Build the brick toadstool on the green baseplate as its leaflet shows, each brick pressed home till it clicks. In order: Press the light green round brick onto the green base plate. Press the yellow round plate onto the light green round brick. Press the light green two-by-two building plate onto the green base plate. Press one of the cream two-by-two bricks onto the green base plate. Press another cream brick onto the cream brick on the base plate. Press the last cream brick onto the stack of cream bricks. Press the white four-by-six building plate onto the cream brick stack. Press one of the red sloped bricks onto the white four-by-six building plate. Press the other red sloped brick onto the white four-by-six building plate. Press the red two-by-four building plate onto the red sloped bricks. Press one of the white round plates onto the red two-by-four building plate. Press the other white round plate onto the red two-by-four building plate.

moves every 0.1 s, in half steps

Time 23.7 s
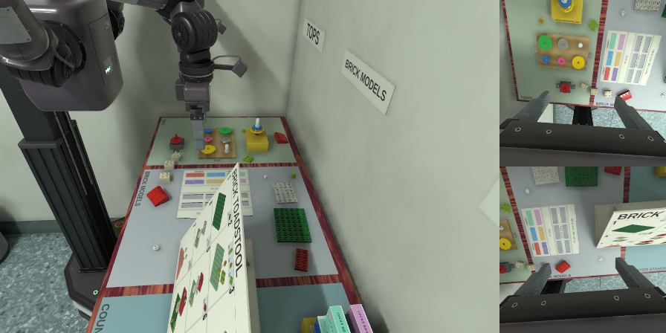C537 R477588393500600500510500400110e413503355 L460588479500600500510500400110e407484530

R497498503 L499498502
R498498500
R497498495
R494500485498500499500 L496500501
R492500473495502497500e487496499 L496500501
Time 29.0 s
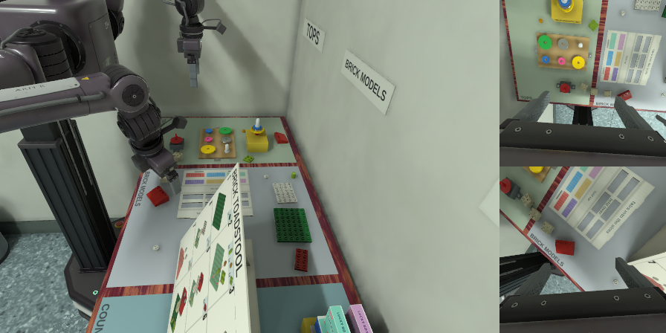C537 R449624400499594534579521442110e390553331 L460588479500600500510500400110e407484530

R518472582505450488500
R511472571499450488500
R506472560495450489500e586480516
R503472547491452490500e579456522
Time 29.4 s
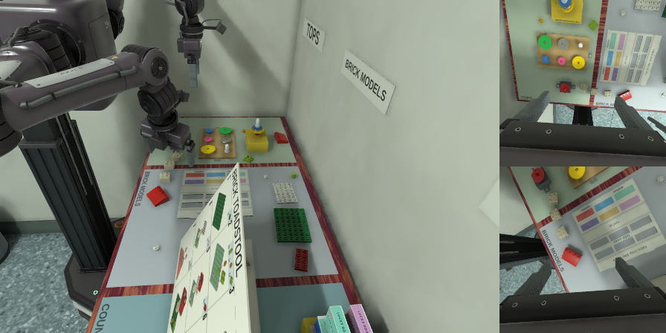C537 R452619414495594533595515472110e410551334 L460588479500600500510500400110e407484530

R504474532487456489500e570444526
R503474520483458488500e563442530
R504476509481464488500e551440533
R504480501481470490500e539442532
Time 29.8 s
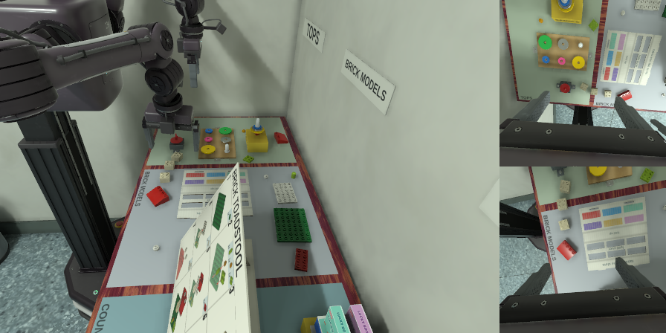C537 R453614418495598517600504505110e423539340 L460588479500600500510500400110e407484530

R505480495482474492500e528442530
R504482491484480494500e520450530
R506484490484484494500e514454525
R504488491486488495500e511462522
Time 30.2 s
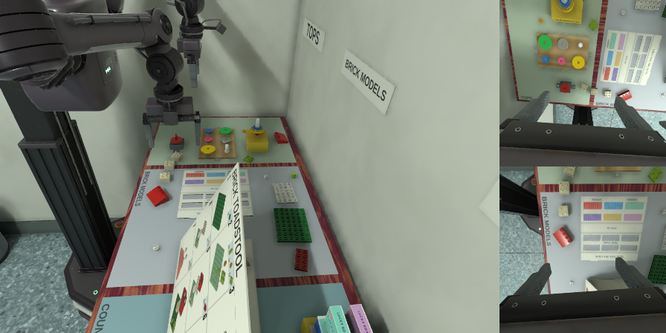C537 R455610416498600504598501520110e428527346 L460588479500600500510500400110e407484530

R502490493491492496500e506472515
R501492496495494497500e502484510
hold
R498498500
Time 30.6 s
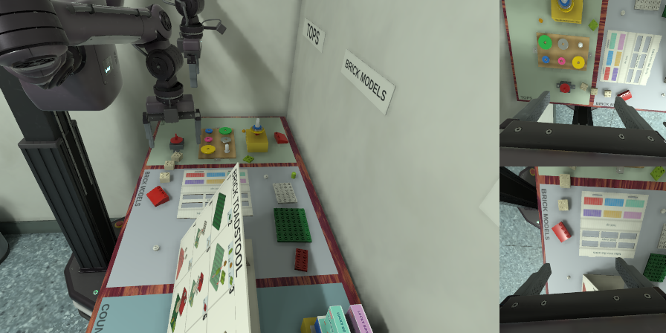C537 R455609415500600501597500523110e428523348 L460588479500600500510500400110e407484530

hold
hold
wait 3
R497500503
hold
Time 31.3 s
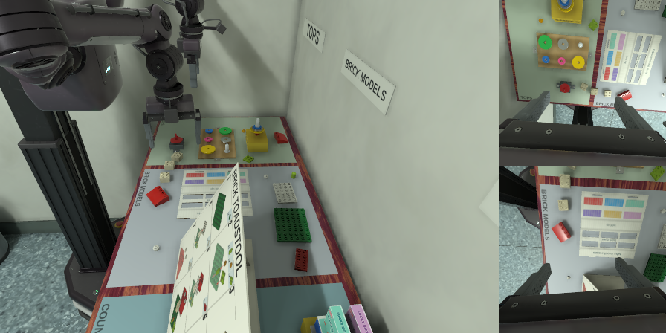C537 R455609415500600501597500523110e428524348 L460588479500600500510500400110e407484530

R499498502
hold
hold
B500499499
B501493496
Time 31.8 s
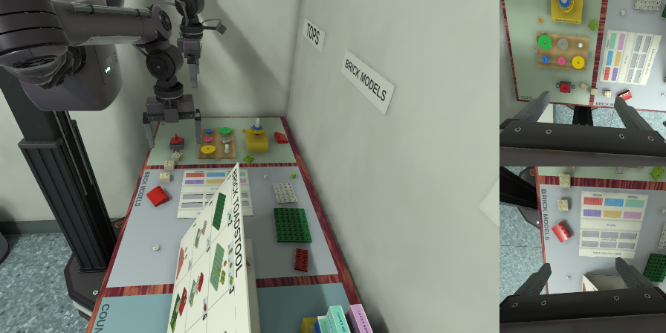C537 R455609415500600501597500523110e428523348 L460588478500600500509500400110e407484530

B503484490
B504473484
R500502492500500500500 B506464479
B507456474
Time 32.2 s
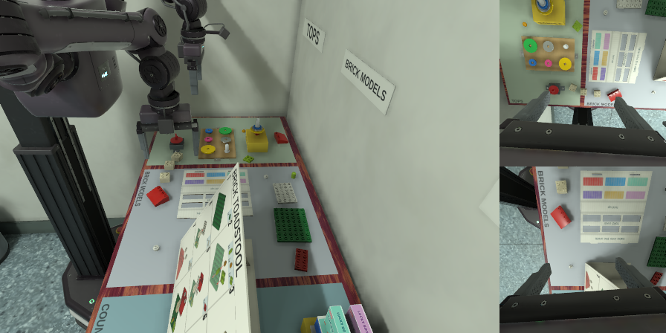C537 R456609398500600500598500517110e426523335 L464588461500600500504500400110e413484517

B507450470
B507446468
B508444466
B508444465
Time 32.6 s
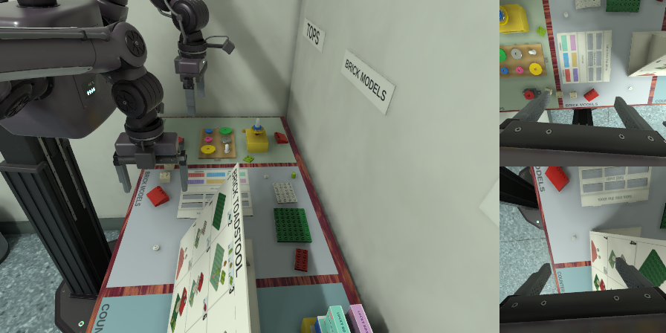C537 R454609364500600500600500507110e419523307 L469588427500600500494500400110e424484490

B508445466
B507448469
B507453472
B506459475
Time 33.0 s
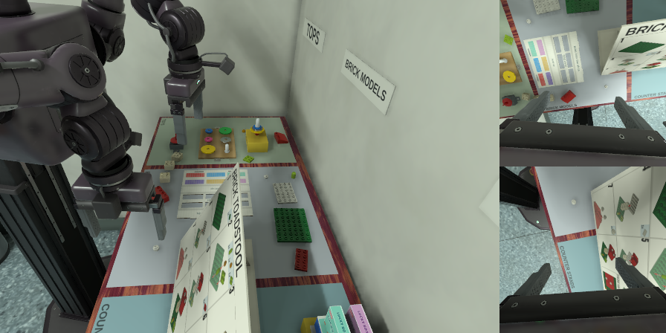C537 R450609334500600501600500498110e408523280 L470588394500600501484501401110e431484461

B505467480
B503477486
B502487492
hold
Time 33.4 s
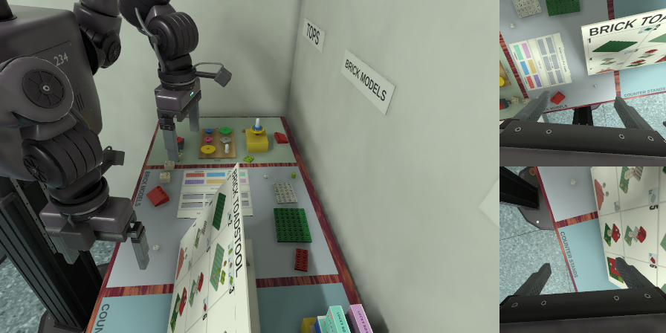C537 R447609322500600501600500494110e403523267 L470588382500600501481501402110e434484448

hold
hold
hold
hold
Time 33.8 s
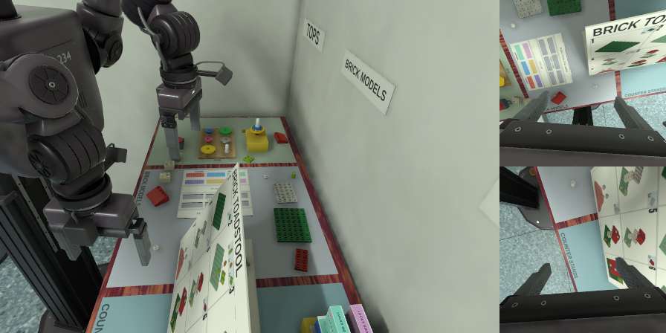C537 R447609324500600500600500494110e403523267 L470588383500600500481500402110e434484447

hold
hold
hold
hold
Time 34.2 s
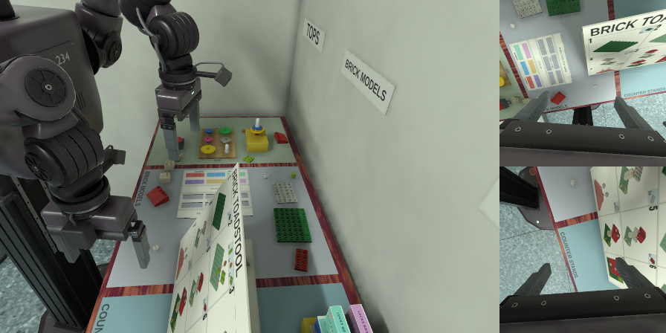C537 R447609323500600500600500494110e402523267 L470588382500600500481500402110e434484447

hold
E504499
E523495
E554489
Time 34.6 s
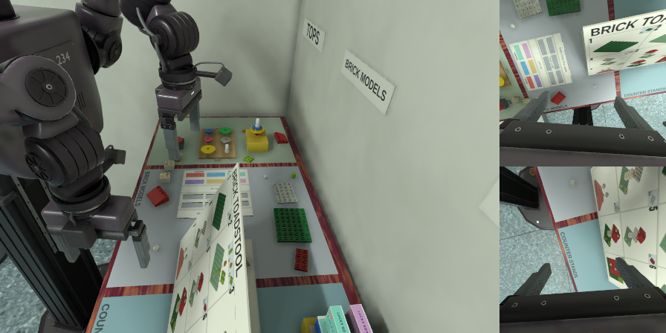C537 R447609323500600500600500494110e402523267 L470588383500600500481500402110e434484447

E587482
E613477
E625475
E619476
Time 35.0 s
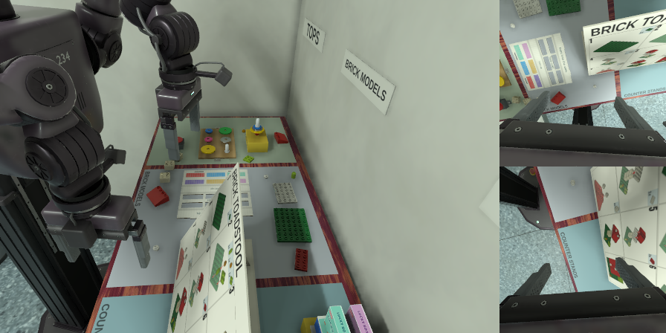C537 R447609323500600500600500494110e402523267 L470588383500600500481500402110e434484447

E597480
E563487
hold
hold
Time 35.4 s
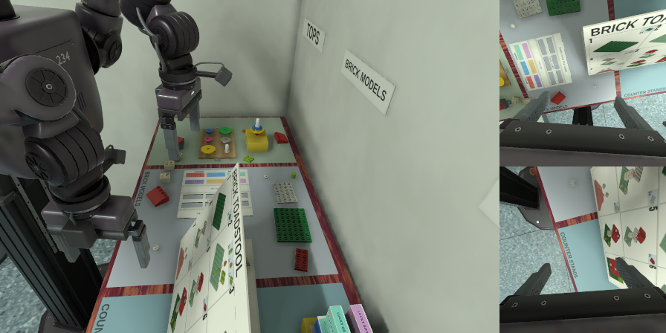C537 R447609323500600500600500494110e402523267 L470588383500600500481500402110e434484447

hold
hold
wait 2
L507504511500482500460e526512512
L517510520500460500460e550526528
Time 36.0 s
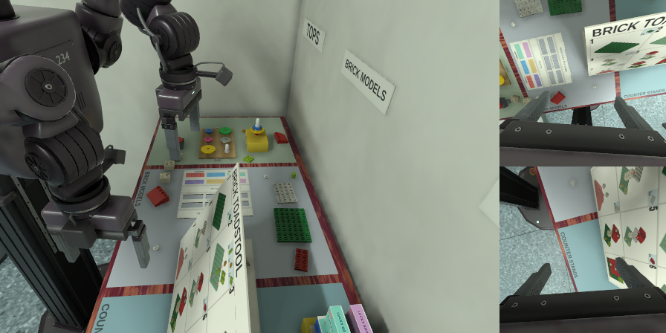C537 R447609323500600500600500494110e402523267 L471588383500600500486500401110e436485448

L529520529498438499460e568542537
L537526538500422500500e564544536
L540530541500414500460e561548535
L540530541501410498460e550546534
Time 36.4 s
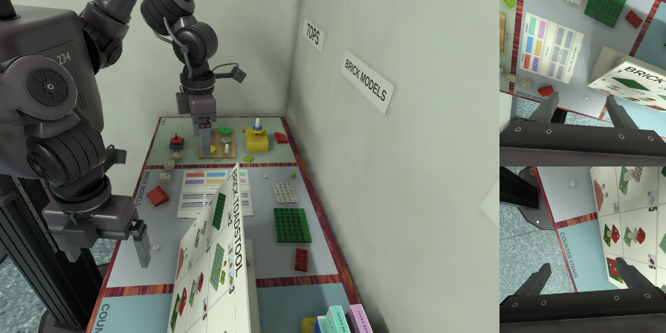C537 R447609323500600500600500494110e402523267 L479594390500600500541500409073e450494457

L541530544501406498465e538540528
L542530542500406500500e529534523
L542532542500408500500e529538523
L542532542501408498500e535550529
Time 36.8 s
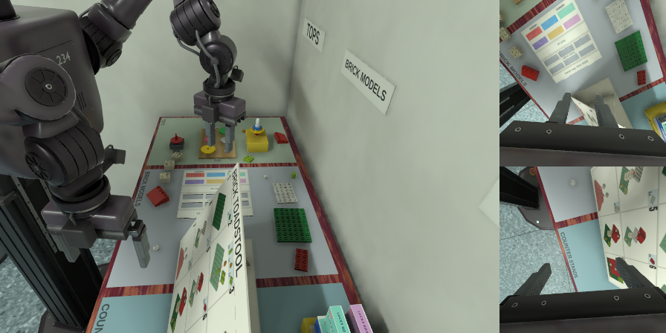C537 R447609323500600500600500494110e402523267 L487600398500600500587500451040e457503464

L542530542501406498500
L542532542500408500500
L542532542500408500500
L540530541500408500500
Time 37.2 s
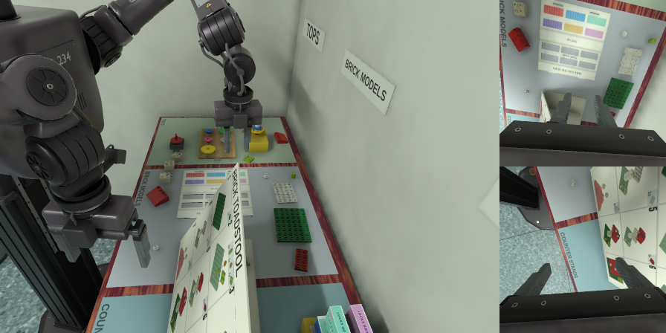C537 R447609323500600500600500494110e402523267 L498608408500600500596500529038e462513470

L540530541501406498500
L542532542501406498500
L542532542500408500500e514530508
L542530540500408500500e513528506
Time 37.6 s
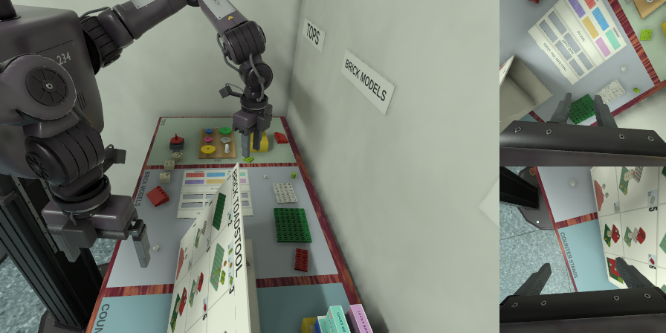C537 R447609323500600500600500494110e402523267 L508616418500600500553500585038e465520474

L540530539501406498500e513532506
L540530539501406498500
L540530539500408500500
L542530542500408500500
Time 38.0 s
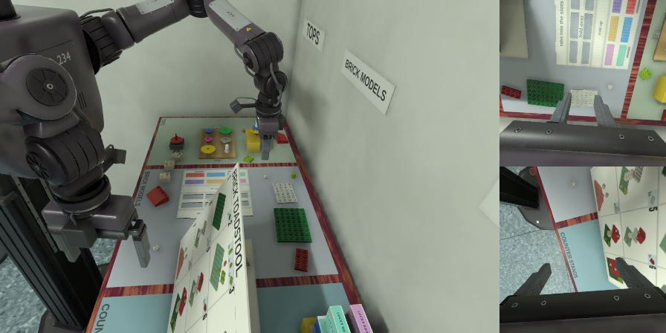C537 R447609323500600500600500494110e402523267 L518623426500600500484500599038e468528476

L542532542500406500500
L542532540501406498500
L540530539501408498500e514530489
L540530539500408500500e515528484
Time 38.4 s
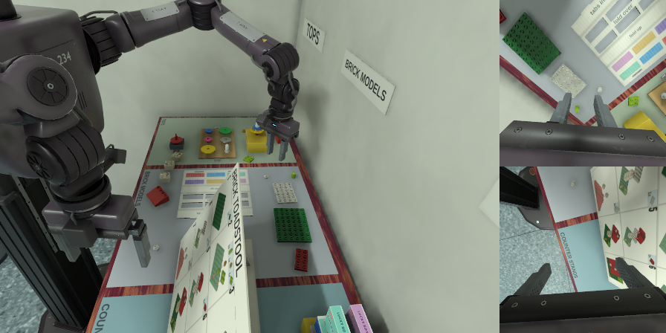C537 R447609323500600500600500494110e402523267 L527630435500600500423500563038e470536476

L540530539500406500500
L540532539501406498500
L540534541501408498500
L539536539500408500500e517536472
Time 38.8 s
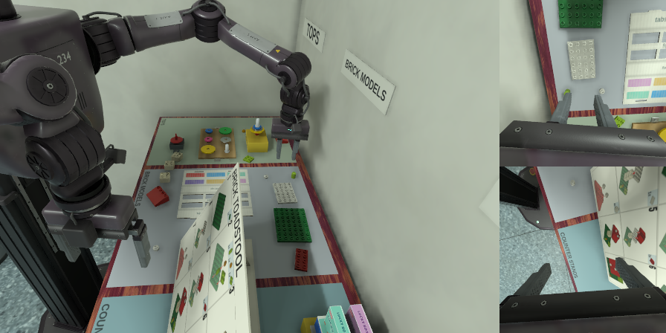C537 R447609323500600500600500494110e402523267 L537638444500600500400500497038e473544474

L537538536500408500500e519536464
L534538531500412500500
L524538524500424500500
L512536514501440498500
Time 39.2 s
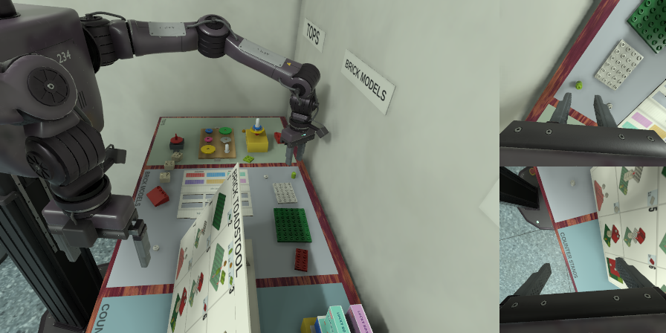C537 R447609323500600500600500494110e402523267 L545647451499600499423499436038e476553467

L504532507501464498500
L499528504501484498500
L498516501501494498500
hold
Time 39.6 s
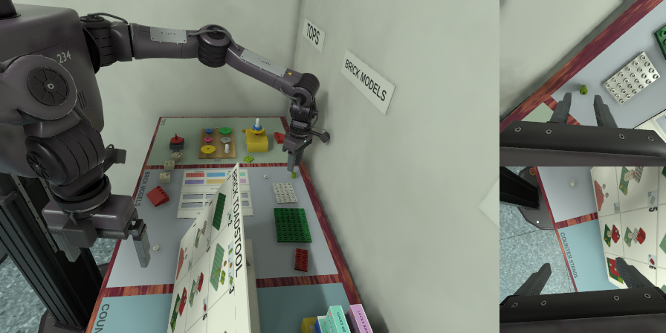C537 R447609323500600500600500494110e402523267 L546653452500600500436500423038e476557465

hold
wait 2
L496496499
L494496498
L494496500
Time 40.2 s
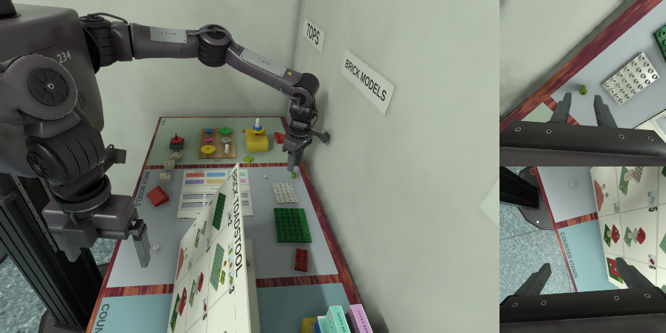C537 R447609323500600500600500494110e402523267 L546653452500600500436500423038e476557466

hold
hold
hold
L499508498500500500493
L499518496
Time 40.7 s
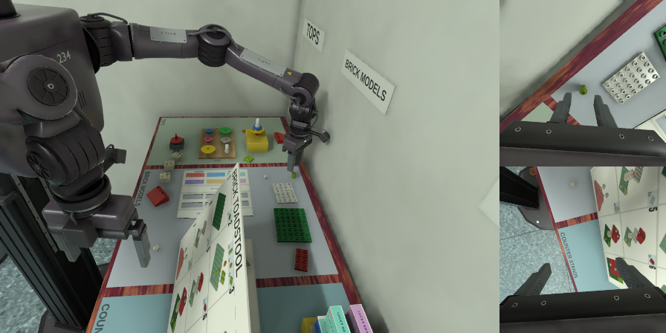C537 R447609323500600500600500494110e402523267 L546653452500600500436500423038e476557465

L499524496
L499526498
L498522499500500500500
L496516499
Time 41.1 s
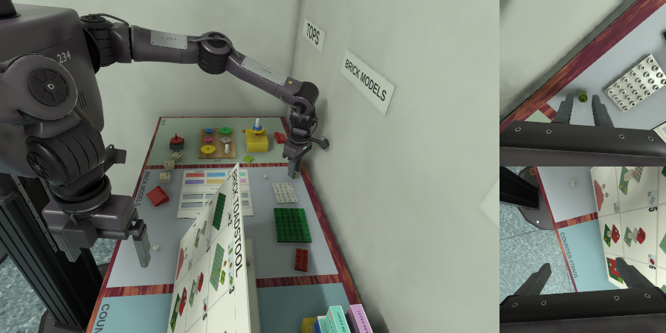C537 R447609323500600500600500494110e402523267 L546659452500600500436500423031e477561461

L496510499
L496506501
hold
hold
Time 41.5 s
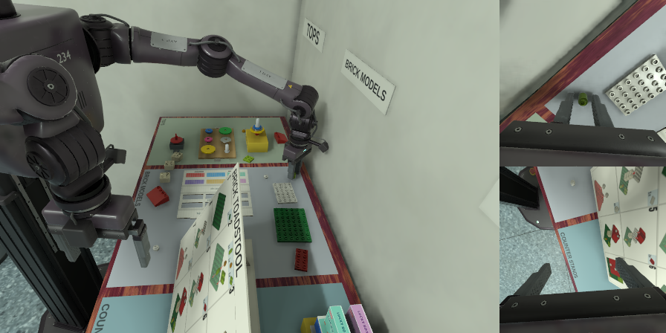C537 R447609323500600500600500494110e402523267 L546661452500600500436500423031e477563460

L496498499500500500469
hold
L494498500
hold
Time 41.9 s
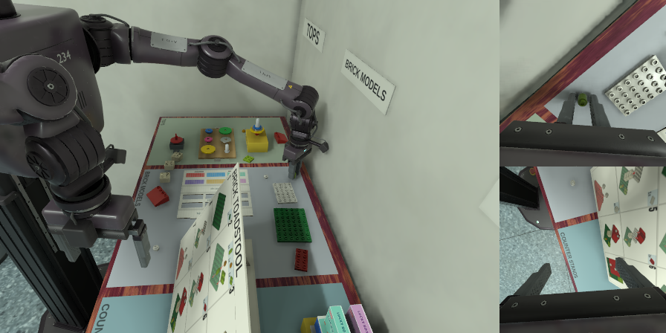C537 R447609323500600500600500494110e402523267 L546661451500600500436500423024e477563460

hold
hold
hold
hold
L494474492
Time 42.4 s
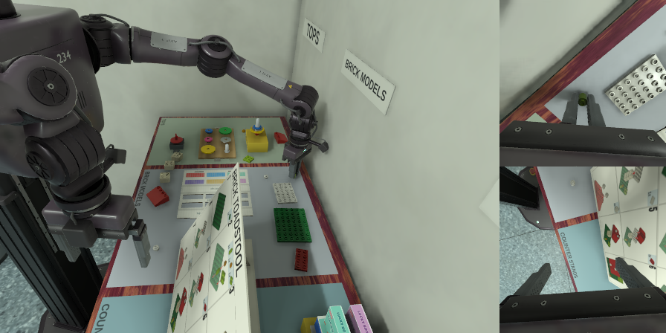C537 R447609323500600500600500494110e402523267 L546660451500600500436500423014e477563460

L491452481
L482450449
L471462414
L467474394e507480477
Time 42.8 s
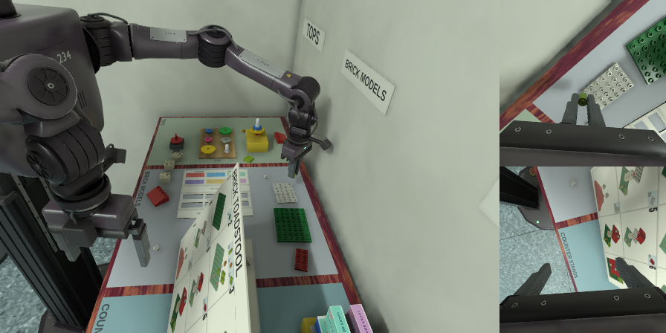C537 R447609323500600500600500494110e402523267 L543651437500600500436500423014e477557463

L469484388
L469490388
L468492390
L468492390
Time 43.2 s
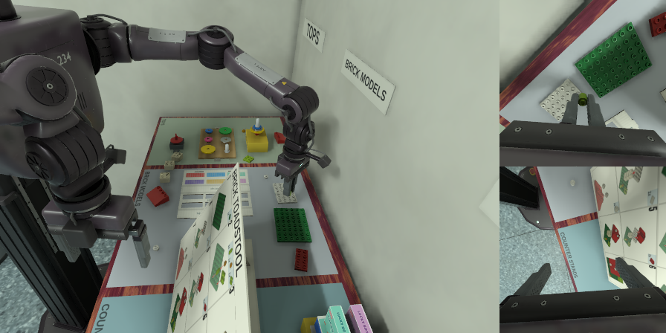C537 R447609323500600500600500494110e402523267 L536649412500600500436500423014e479555455

L468492390
L468496390e503492420
L471500395
L475510411
